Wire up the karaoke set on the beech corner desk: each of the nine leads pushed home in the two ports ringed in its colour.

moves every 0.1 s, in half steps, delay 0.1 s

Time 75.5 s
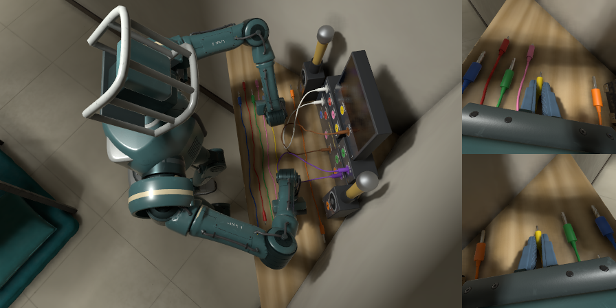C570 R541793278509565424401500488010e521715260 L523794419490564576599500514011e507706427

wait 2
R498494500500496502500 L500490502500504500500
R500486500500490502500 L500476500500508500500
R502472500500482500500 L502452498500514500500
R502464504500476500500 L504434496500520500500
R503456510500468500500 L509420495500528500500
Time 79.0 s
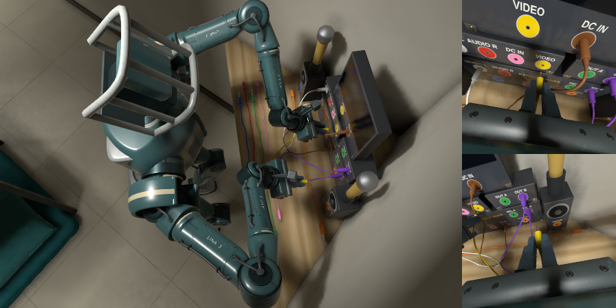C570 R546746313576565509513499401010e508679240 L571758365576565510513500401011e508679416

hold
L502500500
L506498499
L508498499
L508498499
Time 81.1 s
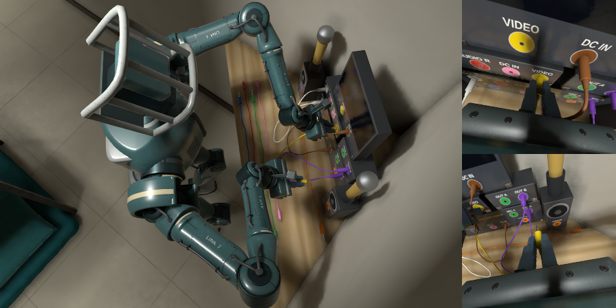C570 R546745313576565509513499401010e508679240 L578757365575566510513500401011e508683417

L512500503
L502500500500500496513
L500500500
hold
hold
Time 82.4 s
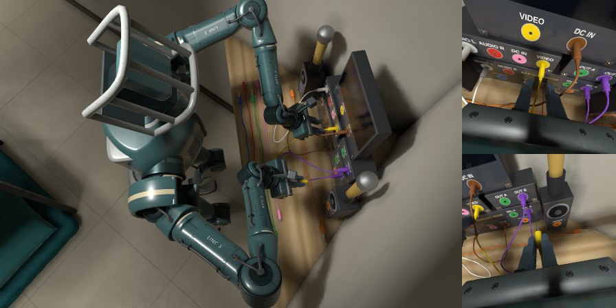C570 R546746314576565509513499401010e509679241 L564752364576564511515500401024e506678420

R502494567 L415486536502490500500
R497492590 L434494561502490500500
R494492604e543488612 L452500581500490500500
R491490610e534490617 L466504599500490500500
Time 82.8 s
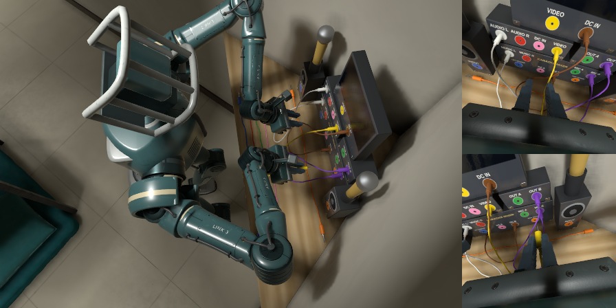C570 R547745327575565509513499401010e516677255 L547749371575564516520501402024e502672425

R491490612e525496614 L473506608500490498500e450512595
R493492610e516502607 L477508610500490498500e440544614
R497492606e508504600 L479510608500492500500e423568624
R509492592502498502500e503506579 L480518602500492500500e414580613
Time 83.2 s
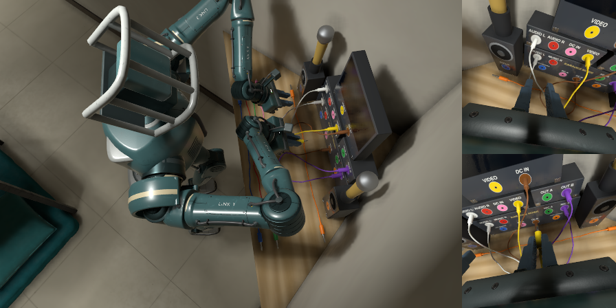C570 R545743350575565509513499401010e522676279 L540750393574563521527500404024e492676445

R523494575 L479528592500490500500e415584591
R546496554 L481542572500490498500e432576562
R564498538 L485552555500492498500e454564535
R576498525 L490550533500494498500e476550517
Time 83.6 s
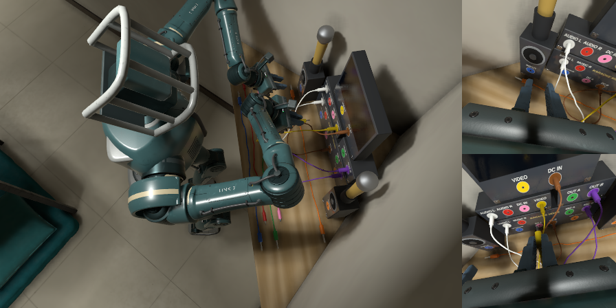C570 R549741366574566510513500401010e522678293 L536756412573563525533500406024e475692464

R578500519 L494542517500496500500e491536505
R573500517 L497526508
R561500513 L498512502
R543498509
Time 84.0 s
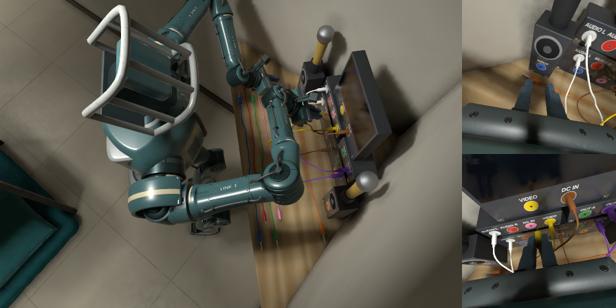C570 R565741371574566510513500401010e523681295 L534764417572563528536500407024e472700467

R527498507
R514500504
hold
hold
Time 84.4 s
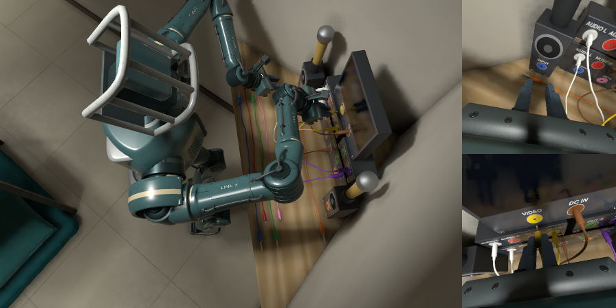C570 R572741372575566510513500401010e523682296 L534765417572563528536500407024e472700467

hold
L500502500
R502498500
R506496503
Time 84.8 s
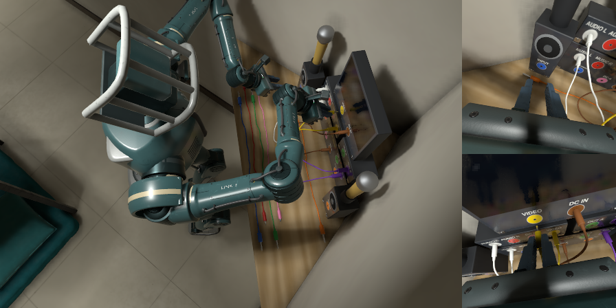C570 R572741372575566510513500401010e523682296 L534765417572563528536500407024e472700467

R508494503
R508494503
R508496503
R510498503
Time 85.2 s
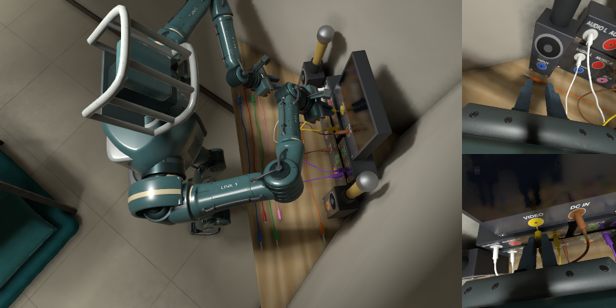C570 R574740373575566510513500401010e523682296 L534765417572563528536500407024e472700467

R510502501
R510502499
R510500501
R512500501
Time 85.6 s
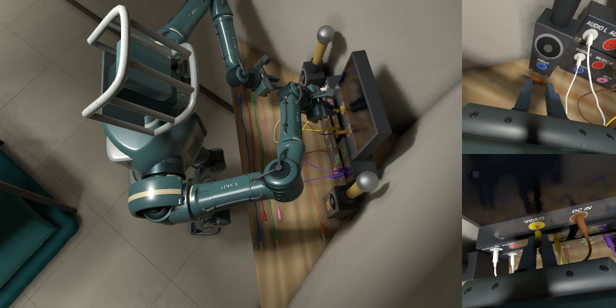C570 R576740373575566510513500401010e523683297 L534765417572563528536500407024e472700467

R512498501
R512498501
R514498502
R516498500
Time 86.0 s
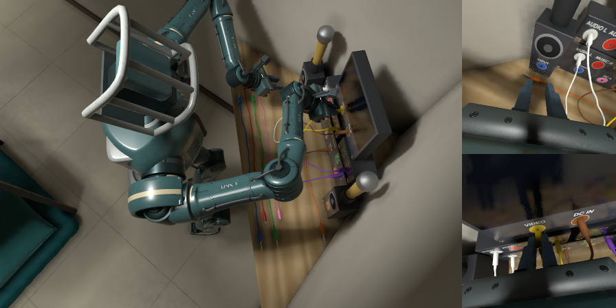C570 R577740374574566510513500401010e523683297 L534765417572563528536500407024e472700467

R518498500
R522498501
R524498499
R524496499
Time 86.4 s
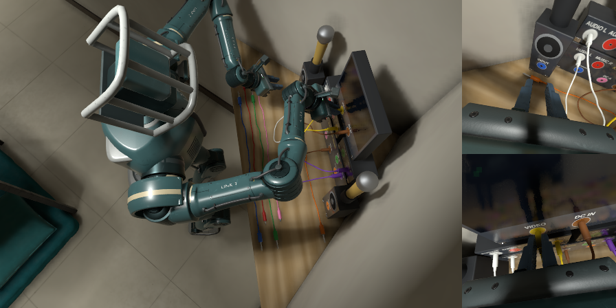C570 R579740374574567510513500401011e523684298 L534765417573563528536500407024e472700467

R520496498500502496500
hold
hold
hold
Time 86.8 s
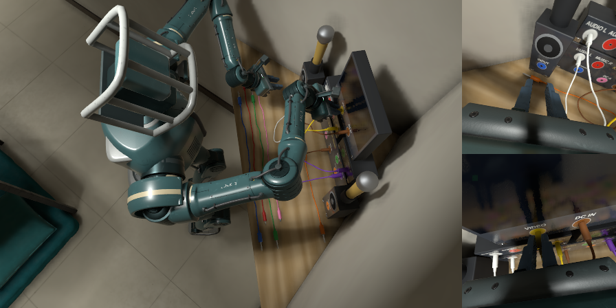C570 R579740374573567510513500401010e523684298 L534765417573563528536500407024e472700467

hold
R510498499
R502498498501500494513
R500498500
hold
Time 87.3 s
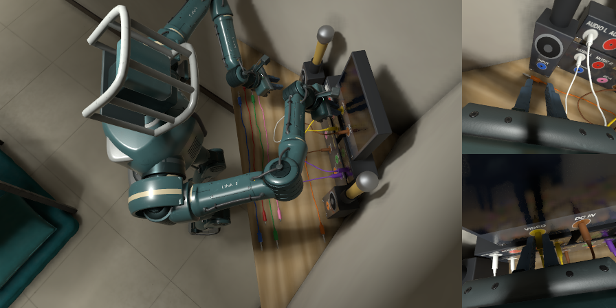C570 R579740374574566510513500401018e523684298 L534765417572563528536500407024e472700467

hold
R498500500 L500500500500498500500
R490494499 L498500502500496500500
R478488495500502500500 L493500505500492500500
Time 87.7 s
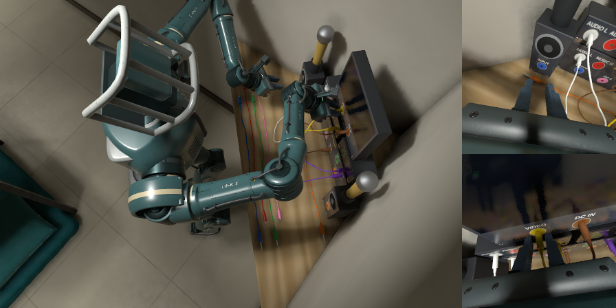C570 R578740374575566510513500401023e523684298 L534765417572563528537500407024e472700467

R461480491500506500500 L487502509500484500500
R445478487500510500500e492470499 L482504512500476500500
R429476484500516500500 L478506516500470500500
R422476481498524500500 L472506517500466500500
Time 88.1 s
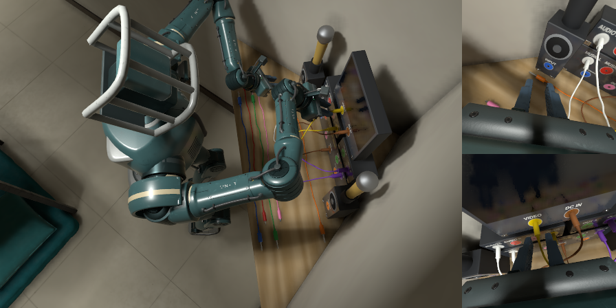C570 R569736372575565506508500400023e523680297 L531765419568563537548500412024e475701465

R418480478498532500500 L470506519500462502500
R421488472498536500500 L470506519500462502500
R430496465498538498500 L472506519500462500500
R439506456498540498500 L470508519502462500500
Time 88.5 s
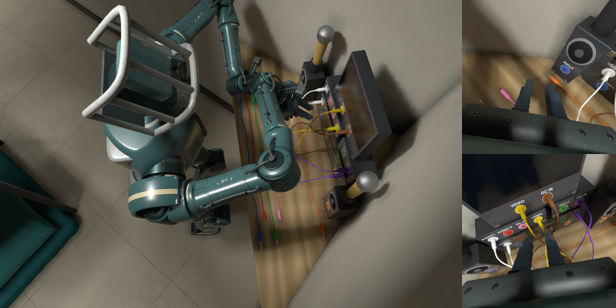C570 R553733367575565489486500401023e520675301 L525767423555564553570500428024e479704462

R454518444500540500500e494496513 L470508517502462500500
R465530435500538500500e491482507 L470508515500462502500e518514486
R476536427498538500500e489474505 L474512515500462502500e518506484
R481538423498538500500e494484501 L476518513500462500500e522500481
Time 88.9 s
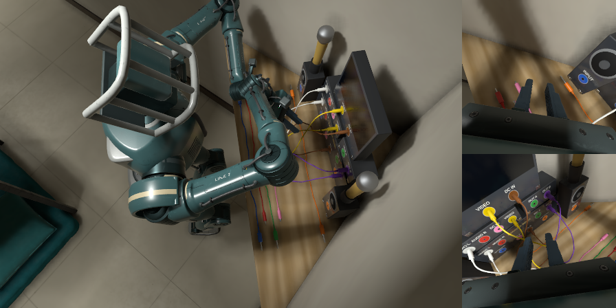C570 R544737355570565469459500409023e519674304 L519768426538564567587500450024e483708459

R483540423498538500500e494488499 L481526510500462500500e525502477
R483542421498538500500e499496494 L487530509500462500500e525502477
R483540423498538500500e508510487 L489534507500462502500e525504475
R481542423500540500500e515522478 L491538505500462502500e525504475
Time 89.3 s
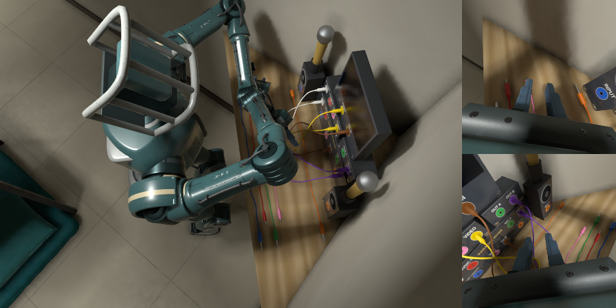C570 R540745339559564450436499423023e518671304 L515774428519564575597500475024e488709455

R481542423500540500500 L492540503500464502500e523508475
R481542425498538500500 L492538503498466500500e519506478
R480542427498536500500 L492532503498470500500e519498478
R478542427498536498500 L494524501500476500500e516492484
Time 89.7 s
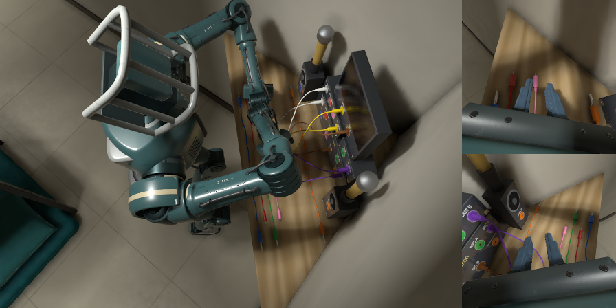C570 R536754323543563436417499444023e521676298 L513782429499564577600500501024e493710450

R480546431500538498500 L498516500500484500500e509500489
R481554437500536500500 L500510500500490500500e505500495
R482568448500534500500 Le500502500
R483578458498532500500 L500500500
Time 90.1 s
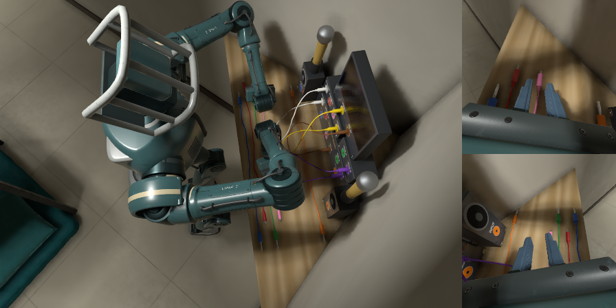C570 R532765309525563427406500467023e524682292 L513785429491564576599500512024e495710447

R485578472498528500500
R488572482500522500500e507566491
R491554489500516500500
R495536491500510500500
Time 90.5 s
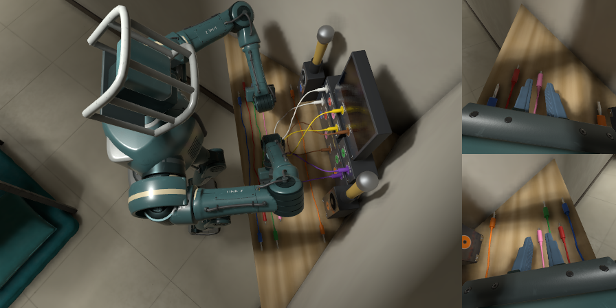C570 R529781303511562423401499486023e526696290 L513785429491564576599500512024e495710447

R498516496
hold
hold
R502506496 L501506506
R505512489502500500500 L500512514
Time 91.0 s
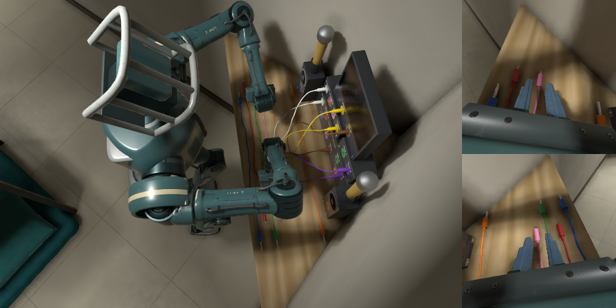C570 R529784302509562422401500489023e526700290 L513785429491564576599500512024e495710447

R509520479504498500500 L501520524498498500500
R511526473504498498500 L500524530
R509528475 L499526528500498500500
R506526481502500500500 L500526520
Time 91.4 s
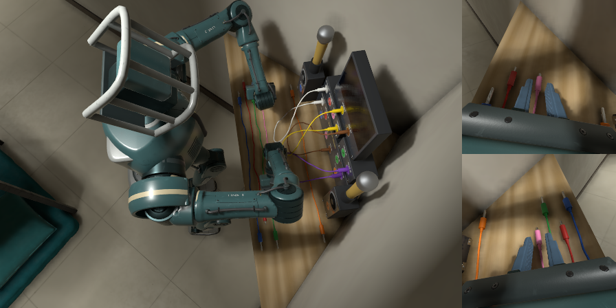C570 R531788299510564424401500488023e526701286 L513788434490565576599500513024e493711449

R503522490 L501522510
R503518494 L500518504
R500514498 L500514502
R500510498 L500510502
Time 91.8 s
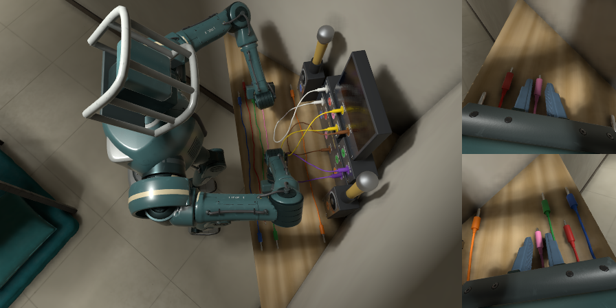C570 R531792296509564424401500488023e526704285 L513793436490564576599500513024e493713449

hold
R500502500
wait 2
R500502500500500500477 L500504500498500500476
hold
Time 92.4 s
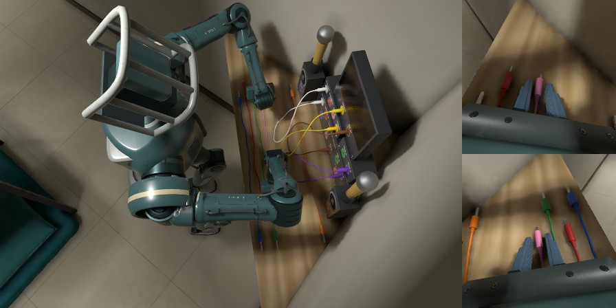C570 R531793296510564424401500488023e526705285 L513794437490564576599500513024e493714449

L498502500
hold
hold
hold
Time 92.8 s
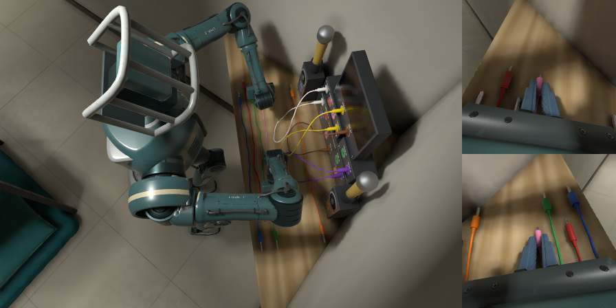C570 R532793296510564424401501488010e526705285 L513794437490565576599500513011e492714449

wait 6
R498496500502496502500 L498490500500502502500
R498488500502490502500 L500476498500504502500
R502476500500482500500 L509452493500512500500e502466504
R502466500500476500500 L516436484500520500500
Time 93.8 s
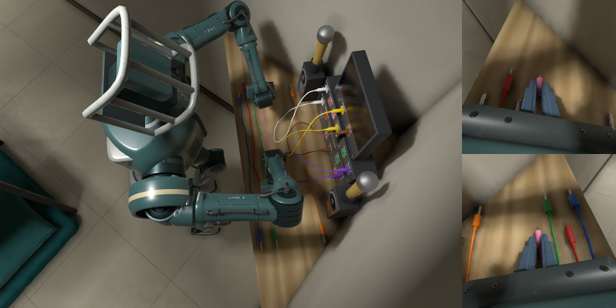C570 R531792296513565425402500483010e526704285 L513791436491565576599500511011e492712450

R506458503500468500500 L525422473500526500500
R507456505500464500500 L533416464502532500500
R513456510500462500500 L542414455502536500500
R514458514500462500500e496450504 L544414451500538500500
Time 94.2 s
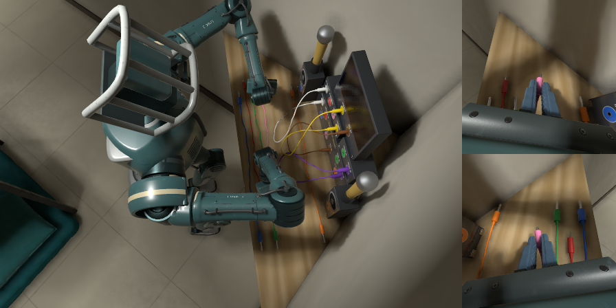C570 R533783297531565430408500460010e526696284 L519774430507564576600500490010e493703450

R516460516500462502500 L544416449500540500500e513438479
R514460516500460502500e494466485 L545420445500540500500e514424469
R514460516500460500500e494478469 L542430436500538500500e517430462
R516462516500462500500 L541442428500538500500e517450460
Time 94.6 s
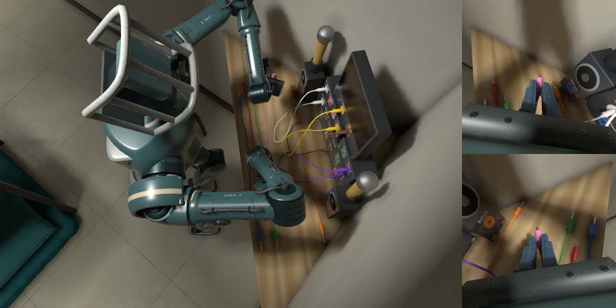C570 R536775300548565442423500436010e525687283 L528757419528565571593500463011e496690446

R516462518500462500500 L534460417500540500500e521470456
R514462520500460500500e489468471 L531474409500540500500e526480449
R514462518500460500500e489480454 L528484401500540500500e529488441
R514462518500462502500e488486444 L527490394500538500500e529492439
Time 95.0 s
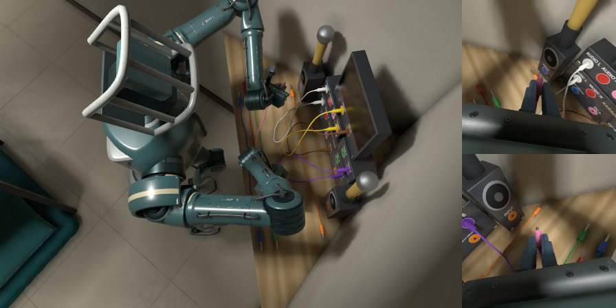C570 R539767304563565457444500417010e523680277 L535749401547564560579501438011e500682436

R514462520500462502500e485494436 L526494396500538500500e527494439
R514462520500462500500e484502428 L528500403498538500500e523500444
R514462518502462500500e479508423 L530510419498534500500e517504458
R514462520502460500500e475510421 L534526438498532500500
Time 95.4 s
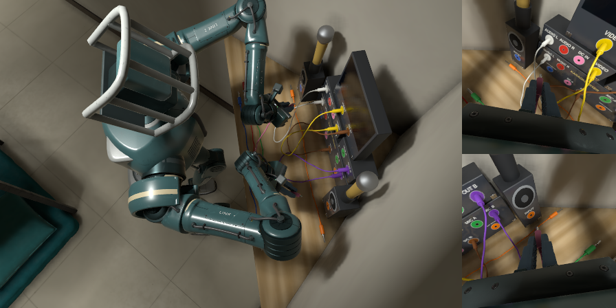C570 R542758307572565476469499405010e520679264 L541748380561565546559501419011e506681424

R514462520500460500500e469506424 L539544460500528500500e513530489
R514462518500462500500e465492435 L543556477500524500500e510542503
R512464516500464500500e464484447 L545566491498522500500
R510468515500468500500e468492450 L549570496498522500500
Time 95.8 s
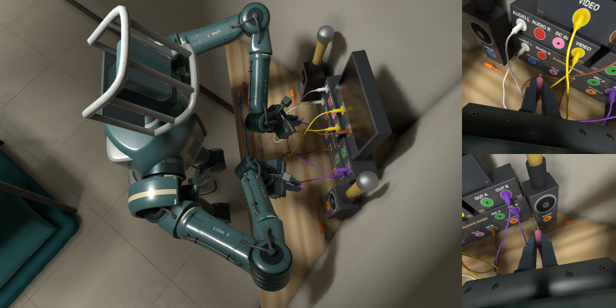C570 R545750311576565497497499400010e514679249 L549758372569565533543501410011e508686420

R507478511500476500500e475504459 L549572498500522500500
R505484507500484500500e481510470 L547572497500520500500
R504492504500492500500 L547570497498520500500
L547568497498520500500
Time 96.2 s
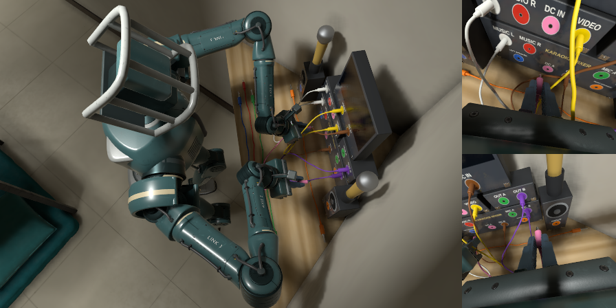C570 R546746313575565509513499401010e509679241 L560773372573565523529501404011e509694421

Re500500498 L543562497500518500500e499546506
L535554496500516500500
L525538497498512500500
L516524500500508500500e497522506
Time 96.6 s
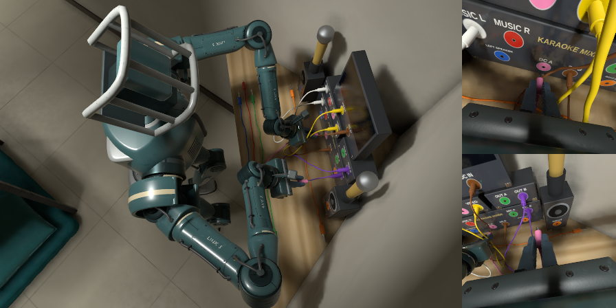C570 R546746313575565509513499401010e508679240 L568785371575565513516501401011e509703421

Le497516506
L502504500
hold
hold
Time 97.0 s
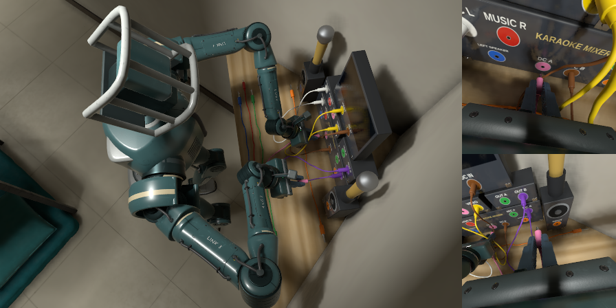C570 R546746313575565509513499401010e508679240 L569787371575565511514501401011e509706422

hold
L492500499
L480500498498500500500
L464500496
L452498494
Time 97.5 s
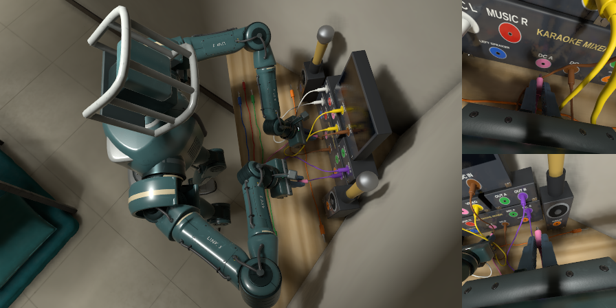C570 R546746313575565509513499401010e508679240 L567787371576565511514500401011e509707422

L446498494500502498500
L448500494
L460500495
L472500497
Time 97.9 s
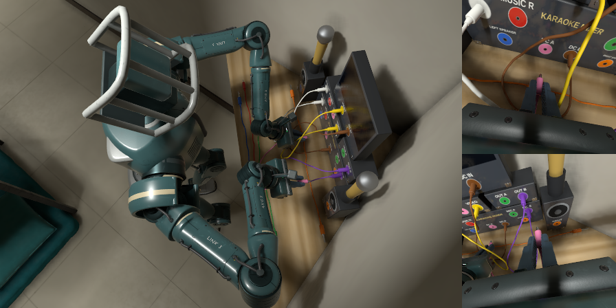C570 R546746313575565509513499401010e508679240 L556787369576564510513500401011e508707424

L486500498
hold
L500500500498500500500
hold
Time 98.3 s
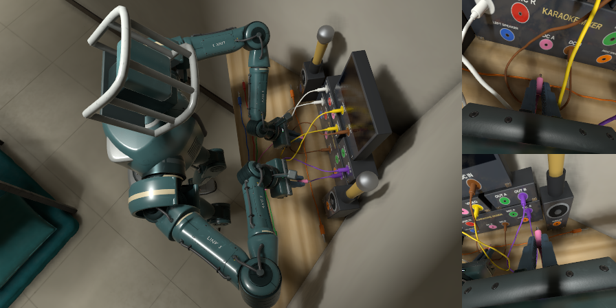C570 R546746313575565509513499401010e508679240 L553787369576564510513500401011e508708424

hold
L510500499
L522500501
L538500502
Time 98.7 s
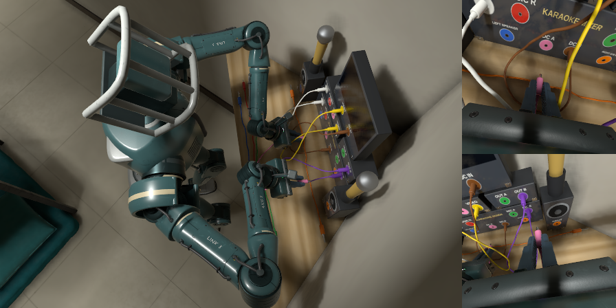C570 R546746313575565509513499401010e508679240 L555787369576564510513499401011e508708425

L550500506502500502500
L556500507
L556500507
L544500505
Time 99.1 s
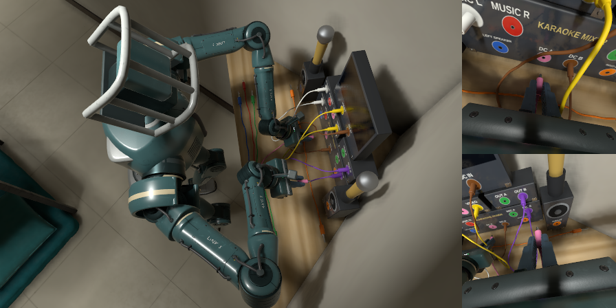C570 R546746313575565509513499401010e508679240 L565787370576565510513500401011e508707424

L530500504
L514500500
hold
hold
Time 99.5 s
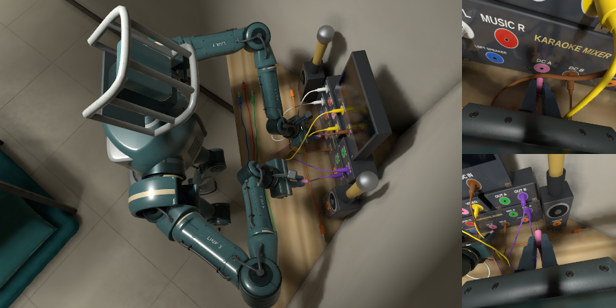C570 R546746313575565509513499401010e508679240 L570787371576565510513500401011e509707423

hold
L502500500
L506500501
L510498501
L510498501e503496492
L512498501e503494492
